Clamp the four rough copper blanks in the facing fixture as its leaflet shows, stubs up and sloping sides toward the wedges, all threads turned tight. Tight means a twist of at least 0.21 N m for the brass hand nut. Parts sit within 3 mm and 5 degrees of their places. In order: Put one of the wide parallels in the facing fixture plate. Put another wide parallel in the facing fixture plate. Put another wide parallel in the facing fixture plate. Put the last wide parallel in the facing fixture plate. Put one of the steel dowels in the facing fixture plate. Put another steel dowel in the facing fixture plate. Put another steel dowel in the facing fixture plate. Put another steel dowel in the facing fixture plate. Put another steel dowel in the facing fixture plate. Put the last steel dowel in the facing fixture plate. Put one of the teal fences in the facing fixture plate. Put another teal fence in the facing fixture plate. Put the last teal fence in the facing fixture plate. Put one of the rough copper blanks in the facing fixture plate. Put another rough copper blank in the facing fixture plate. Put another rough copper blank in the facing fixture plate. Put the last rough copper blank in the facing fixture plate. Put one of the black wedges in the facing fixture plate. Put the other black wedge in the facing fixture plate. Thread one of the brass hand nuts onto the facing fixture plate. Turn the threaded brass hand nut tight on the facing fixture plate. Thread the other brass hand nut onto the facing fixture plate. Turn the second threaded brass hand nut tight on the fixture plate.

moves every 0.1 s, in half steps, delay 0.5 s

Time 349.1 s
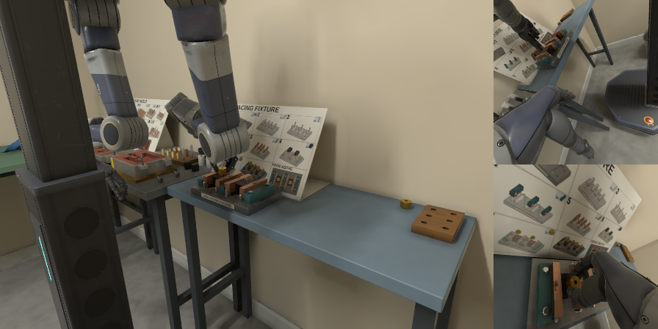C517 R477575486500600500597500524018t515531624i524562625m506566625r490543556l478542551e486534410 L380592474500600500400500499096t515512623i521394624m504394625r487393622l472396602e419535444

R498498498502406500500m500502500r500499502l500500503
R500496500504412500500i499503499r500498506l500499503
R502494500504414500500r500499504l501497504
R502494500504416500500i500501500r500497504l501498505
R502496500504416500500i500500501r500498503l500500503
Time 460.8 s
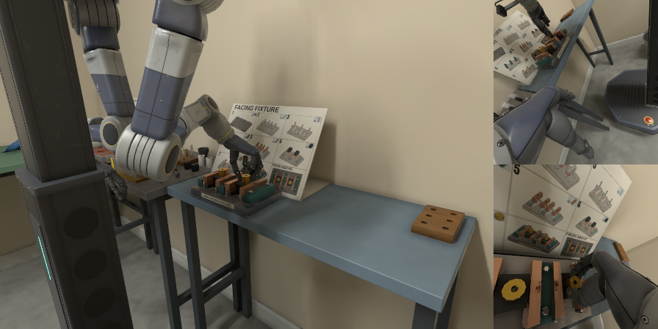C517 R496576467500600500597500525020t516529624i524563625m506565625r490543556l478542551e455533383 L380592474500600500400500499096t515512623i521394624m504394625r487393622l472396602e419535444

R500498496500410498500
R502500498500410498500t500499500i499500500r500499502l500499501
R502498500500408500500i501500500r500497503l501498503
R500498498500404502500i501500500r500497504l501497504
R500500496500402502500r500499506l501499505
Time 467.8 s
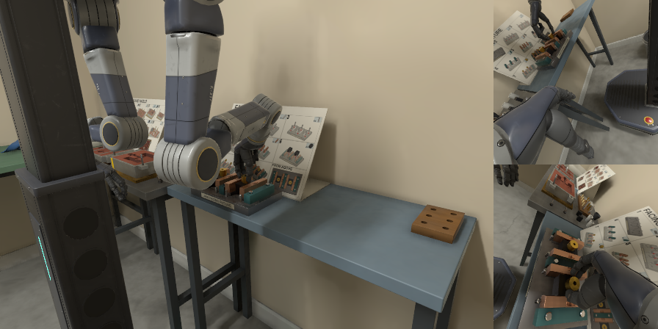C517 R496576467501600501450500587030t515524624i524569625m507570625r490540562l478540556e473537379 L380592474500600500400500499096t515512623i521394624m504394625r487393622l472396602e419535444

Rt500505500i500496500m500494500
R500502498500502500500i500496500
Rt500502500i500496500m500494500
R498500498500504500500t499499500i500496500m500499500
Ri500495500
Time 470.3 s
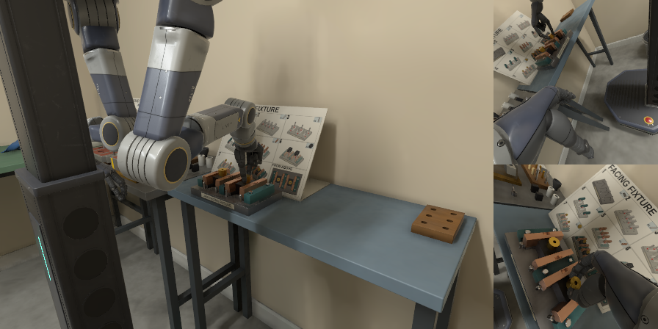C517 R496576467500600499520501598018t513530624i524560625m507564626r490541557l478541551e461534372 L380592474500600500400500499096t515512623i521394624m504394625r487393622l472396602e419535444

hold
Rt510531487m497481491
R500496498
hold
hold
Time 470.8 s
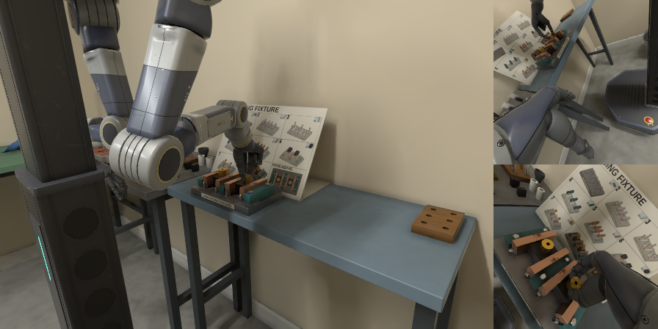C517 R496576467500600500533500594017t512530624i524560624m508564626r490543556l478541551e459533371 L380592474500600500400500499096t515512623i521394624m504394625r487393622l472396602e419535444

R500496498500516500500
R500496500500530500500
R500496500500534500500
R502496500500532500500e483496509
R502496498500522500500
hold
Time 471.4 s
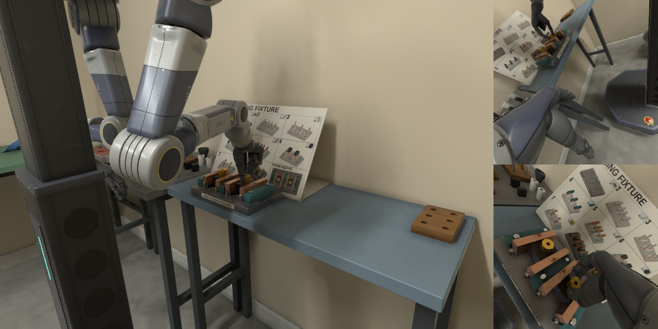C517 R496576467500600500533500594017t515530624i524560625m506564626r490543556l478541551e459533371 L380592474500600500400500499096t515512623i521394624m504394625r487393622l472396602e419535444

hold
R502496498
R502496498500504500500
R502496498500516500500
R502498498500528500500
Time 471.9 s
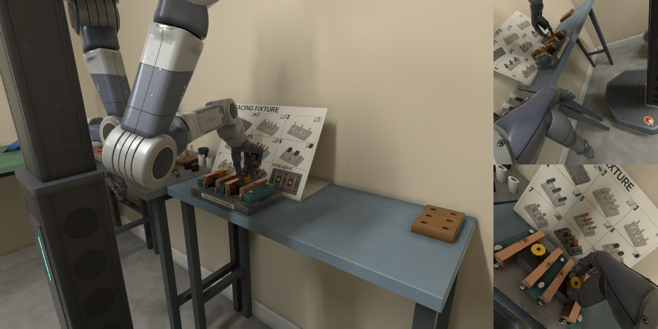C517 R496576468500600500556500583017t514530624i524560624m506564626r490543556l478541551e455532372 L380592474500600500400500499096t515512623i521394624m504394625r487393622l472396602e419535444

R502498498500534500500
R504496498500534500500t510531487m499480490
R504496496500522498500
hold
Rt512532487i498491497m497479490
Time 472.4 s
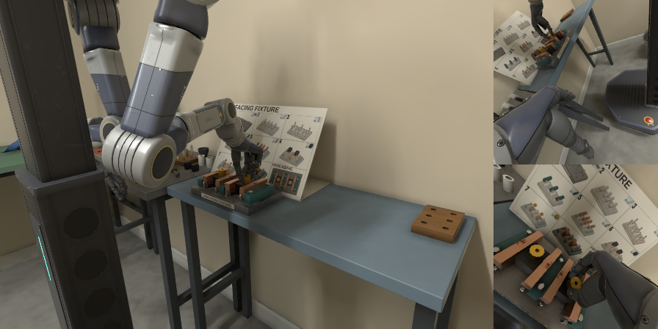C517 R496576468499600500560500580017t514530624i524559624m506564626r490543556l478541551e455532373 L380592474500600500400500499096t515512623i521394624m504394625r487393622l472396602e419535444

hold
R504496496500504500500
R504496496500512500500t513532486i497490496
R504498496500520500500
R506498494500524500500
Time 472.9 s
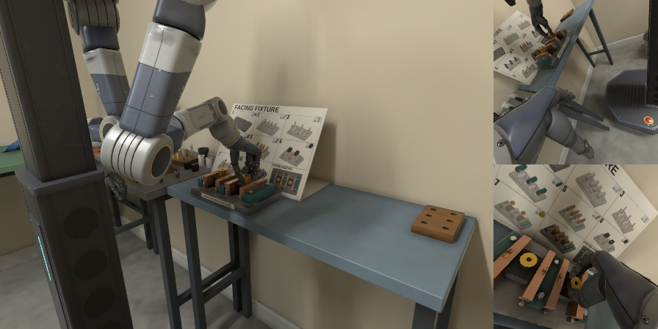C517 R496576468500600500576500565017t512530624i524558624m508565626r490543556l478541551e454532375 L380592474500600500400500499096t515512623i521394624m504394625r487393622l472396602e419535444

R506496494498524500500
R506496494498516500500
R506498492500508500500t514532486m498478489
hold
R507498490t508529487
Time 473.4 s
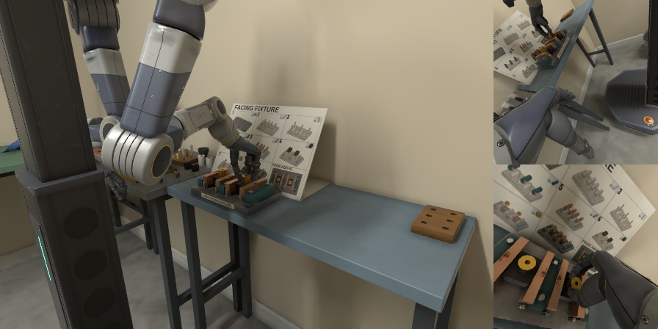C517 R496576468500600501580500560017t513530624i523558624m507565626r490543556l478541551e453532376 L380592474500600500400500499096t515512623i521394624m504394625r487393622l472396602e419535444

R501500488498504500500t493513494i499490496m500483492
R497500488498512500500t491510496i499489496
R491500487498518502500i499488496m500488495
R491502487498522502500t491510496i499487496m499487495
R493502488498522502500i498486495m499486494
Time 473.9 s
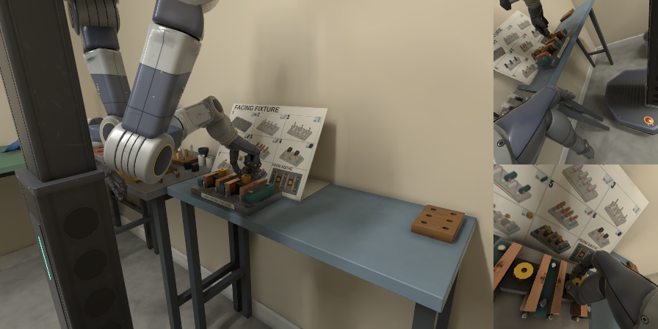C517 R496576469500600501586499551000t527547618i522556623m506562625r490543556l478541551e454532378 L380592474500600500400500499096t515512623i521394624m504394625r487393622l472396602e419535444

Rt491511495
R491502489498504502500t491513494i497485494m498485493
hold
hold
R486504491498498502500t494511494
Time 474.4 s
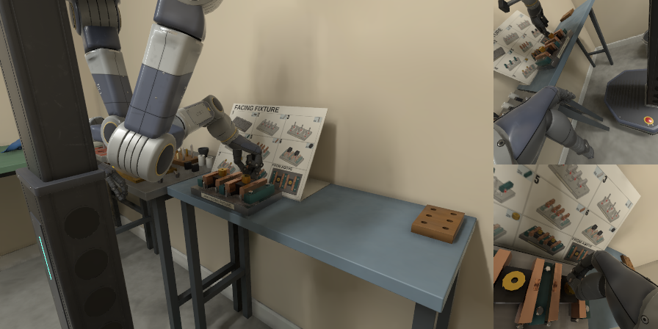C517 R498576469501600501592499540000t529552617i523557624m506556624r490543556l478541551e453532380 L381592474500600500400500499096t515512623i521394624m504394625r487393622l472396602e419535444

Rt492502499i500491497m503493496r500499502l500500501
R484504493498496504500t491484505i501505500m503506500r500499504l501499503
Rt490472507i502513501m501513501r500497507l501498507
R486504493498496502500t486470507i501513500m501514501r500498508l500499504
R491504489t484464506m501514500r500499505l500499502
